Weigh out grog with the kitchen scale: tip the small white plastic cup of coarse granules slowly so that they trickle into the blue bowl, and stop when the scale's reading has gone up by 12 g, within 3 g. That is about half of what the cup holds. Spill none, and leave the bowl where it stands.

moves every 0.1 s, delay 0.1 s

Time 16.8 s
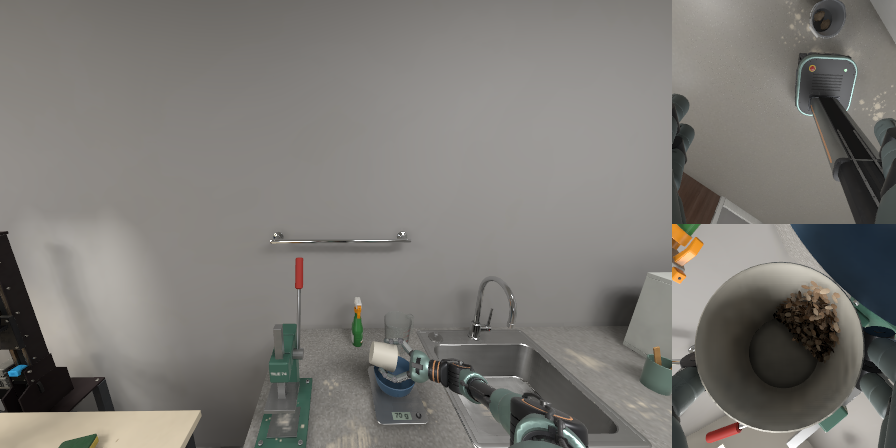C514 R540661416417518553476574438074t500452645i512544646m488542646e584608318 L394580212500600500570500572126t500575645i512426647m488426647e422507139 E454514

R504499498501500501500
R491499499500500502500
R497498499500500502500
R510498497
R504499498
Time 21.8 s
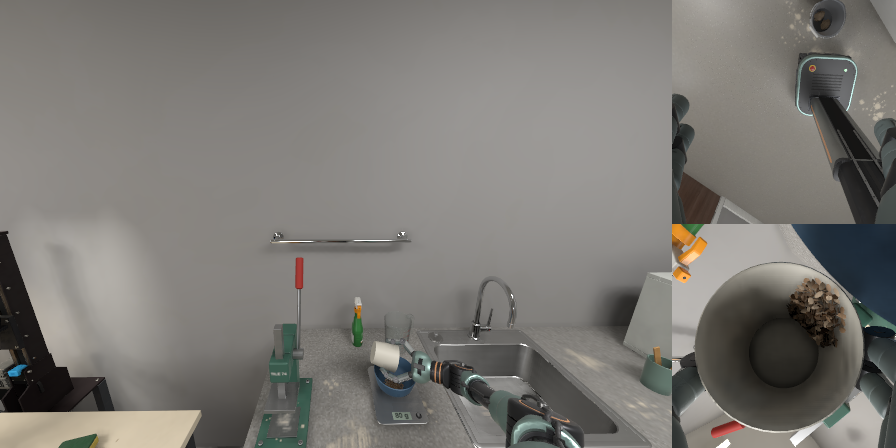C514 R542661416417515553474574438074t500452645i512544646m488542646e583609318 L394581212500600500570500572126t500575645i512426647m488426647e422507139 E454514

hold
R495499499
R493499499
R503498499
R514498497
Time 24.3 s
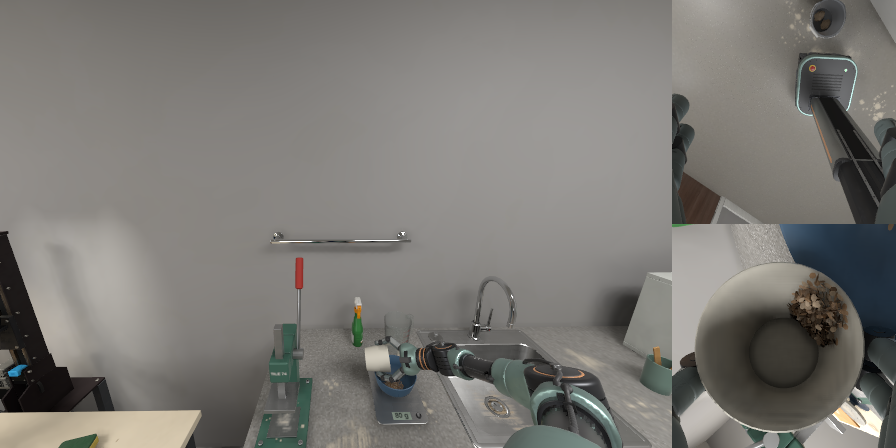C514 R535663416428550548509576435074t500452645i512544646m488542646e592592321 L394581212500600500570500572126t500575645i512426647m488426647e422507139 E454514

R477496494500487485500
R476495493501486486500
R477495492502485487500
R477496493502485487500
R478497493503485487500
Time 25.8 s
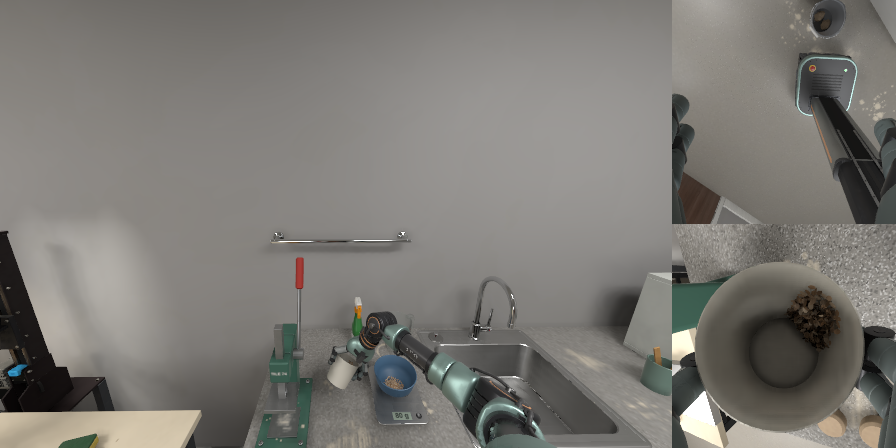C514 R503664407455587518588547493074t500452645i512544646m488542646e571609328 L394581212500600500570500572126t500575645i512426647m488426647e422507138 E454514

R485505494510485491500
R486505494511485492500
R488506494511485493500
R488508494511485493500
R488509495511485493500
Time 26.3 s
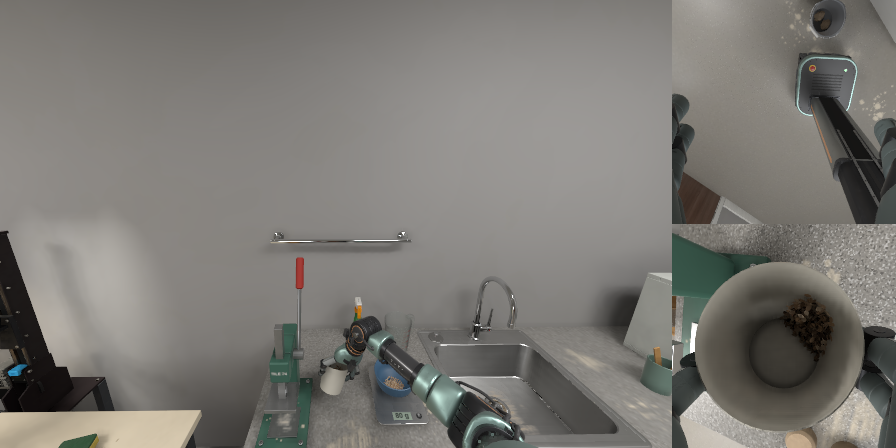C514 R496667405462589524591532526074t500452645i512544646m488542646e565616326 L394581212500600500570500572126t500575645i512426647m488426647e422507138 E454514

R489510496512485494500
R490511496512485495500
R492513495512485496500
R493514495512486497500
R493516496512486497500
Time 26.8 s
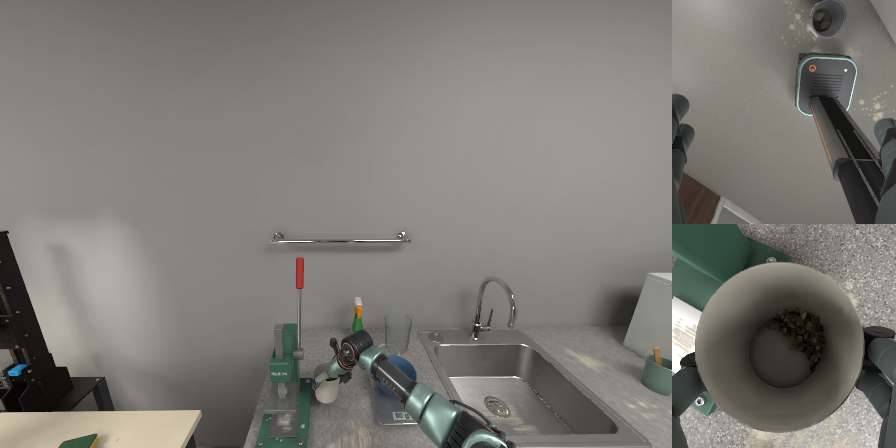C514 R490674403463587533582514555074t500452645i512544646m488542646e561622321 L394581212500600500570500572126t500575645i512426647m488426647e422507138 E454514

R494519496511487498500
R495520497510489498500
R497521497507493499500
R498519498504496500500
R499514499502498500500
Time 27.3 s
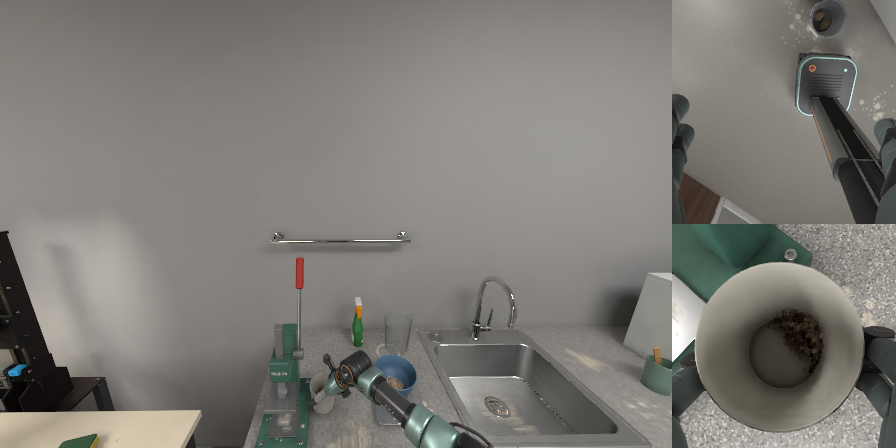C514 R487684402459582539571501571074t500452645i512544646m488542646e559628316 L394581212500600500570500572126t500575645i512426647m488426647e422507139 E454514

R500508499501499500500
R500503499
hold
hold
hold
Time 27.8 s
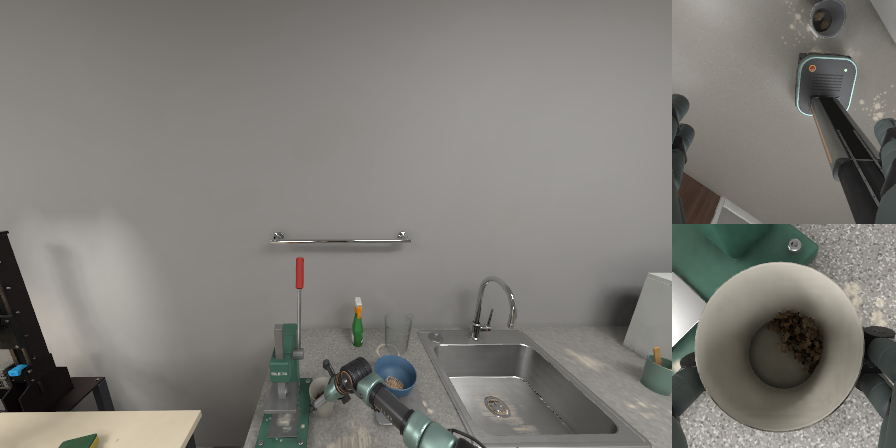C514 R487688402459582540570500572074t500452645i512544646m488542646e557629314 L394581212500600500570500572126t500575645i512426647m488426647e422507139 E454514

hold
R501499500
hold
hold
hold
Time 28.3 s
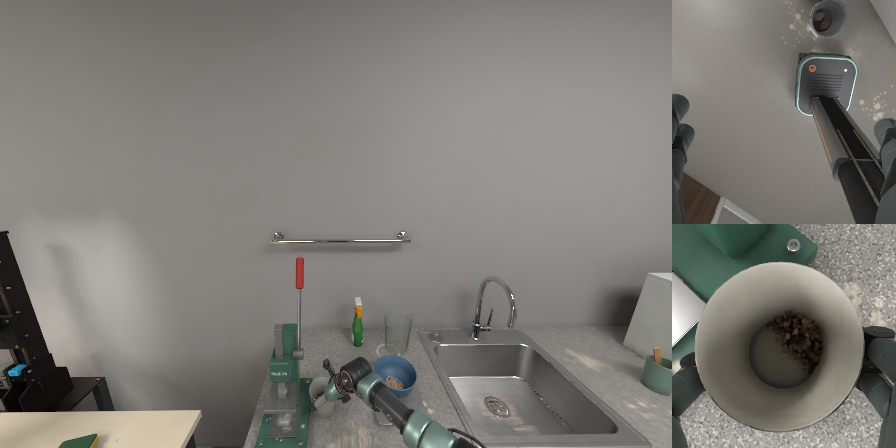C514 R487688402459582540570500572074t500452645i512544646m488542646e557629315 L394581212500600500570500572126t500575645i512426647m488426647e422507139 E454514

hold
hold
hold
R501498499t500506500i500495500m500496500
Rt500501500i500500501m500500501
R501497499t500499500i500502500m500502500
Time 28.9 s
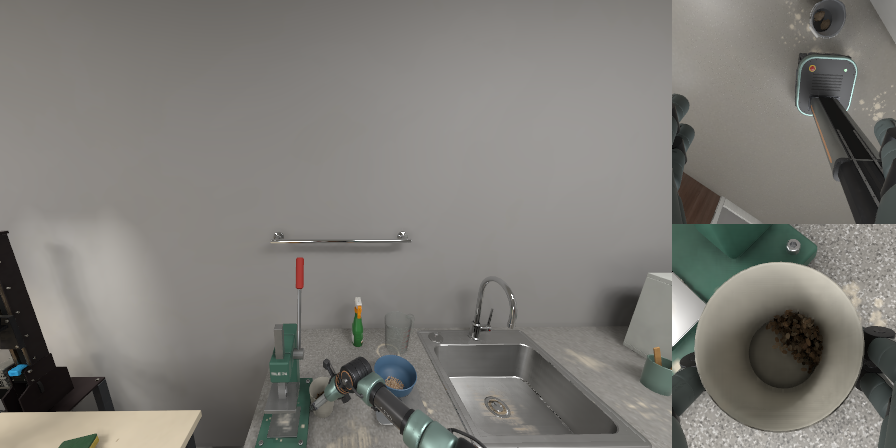C514 R487688402459582540570500572075t500451645i512544646m488542647e557629315 L394581212500600500570500572126t500575645i512426647m488426647e422507139 E454514

Rt500497500i500502500m500502500
R501497499t500496500i500503499m500503499
R501497498t500492500i500508500m500510500
R502495498t500487500i500514500m500516500
R502494498t500491500
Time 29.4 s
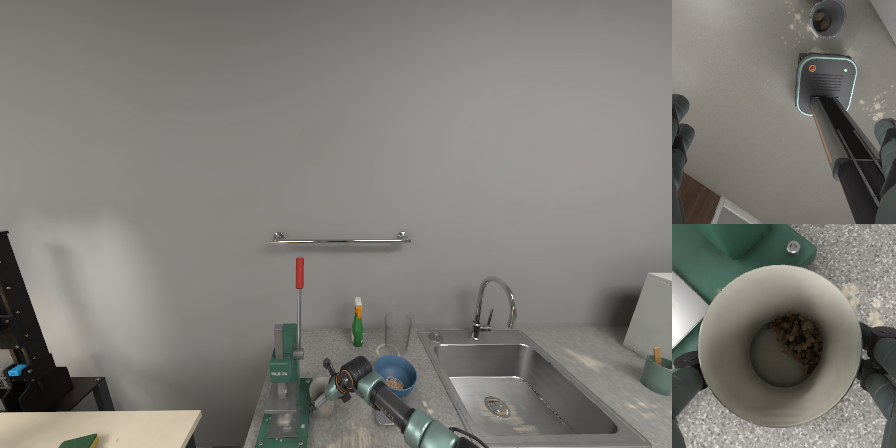C514 R487687402459582540570500572090t500444646i512551647m488550647e558629315 L394581212500600500570500572126t500575645i512426647m488426647e422507139 E454514

R503491497
R503488496
R505482495
R507476494
R509469492
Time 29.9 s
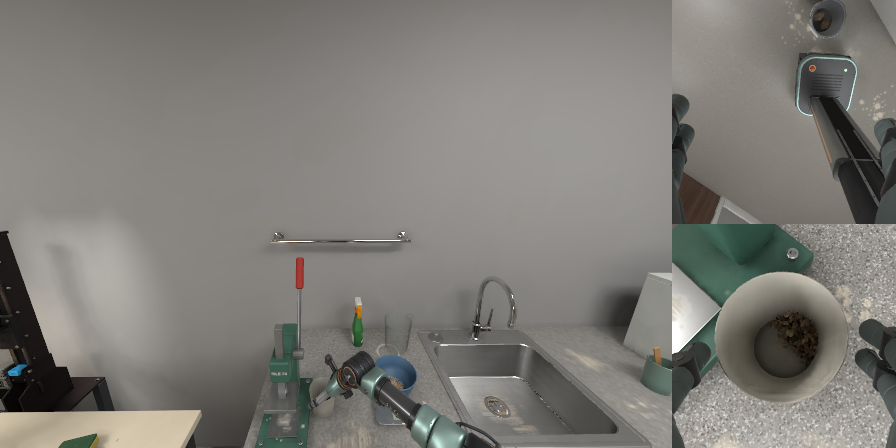C514 R489680400459582540570500572106t500438646i512560647m488560647e562627315 L394581212500600500570500572126t500575645i512426647m488426647e422507139 E454514

R510463490
R510462490
R510464490
R508470491
R506477493
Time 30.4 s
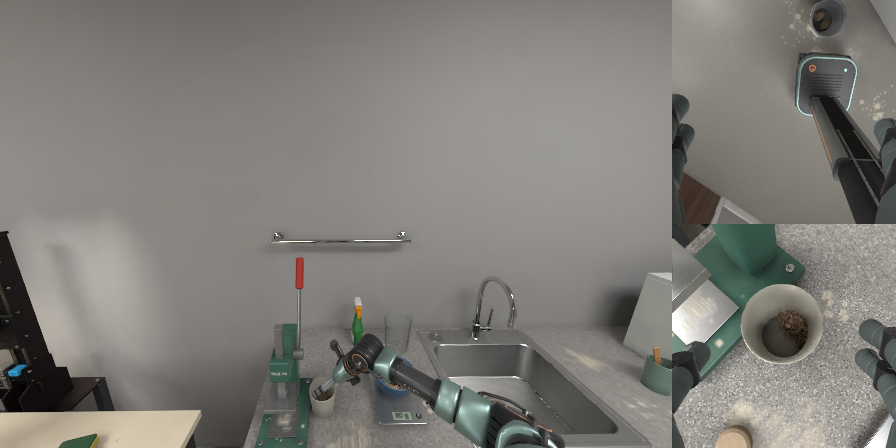C514 R494663396459582540570500571106t500437646i512560647m488560647e576614320 L394581212500600500570500572126t500575645i512426647m488426647e422507139 E454514

R503487496
hold
hold
hold
hold
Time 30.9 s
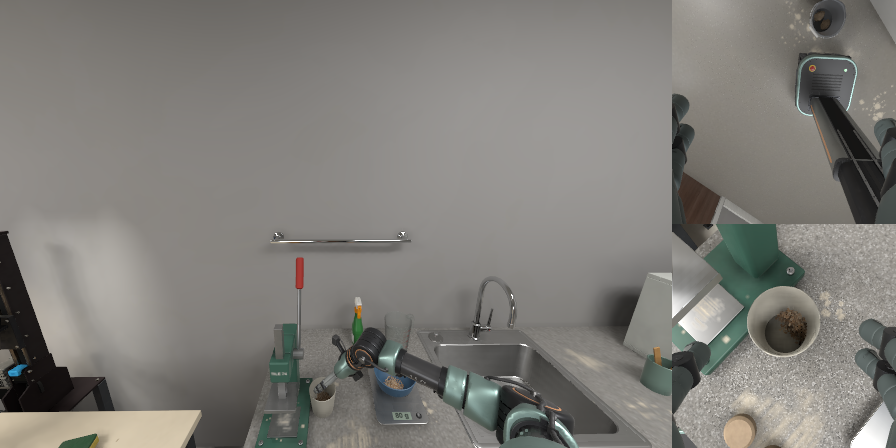C514 R495659395459582540570500572106t500437646i512560647m488560647e581607322 L394581212500600500570500572126t500575645i512426647m488426647e422507139 E454514

hold
hold
hold
hold
hold
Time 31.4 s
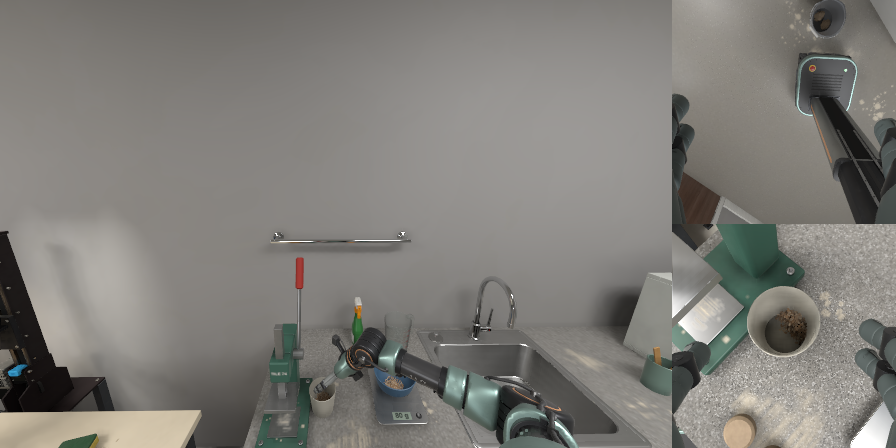C514 R495659395459582540570500572106t500437646i512560647m488560647e581607322 L394581212500600500570500572126t500575645i512426647m488426647e422507139 E454514

done
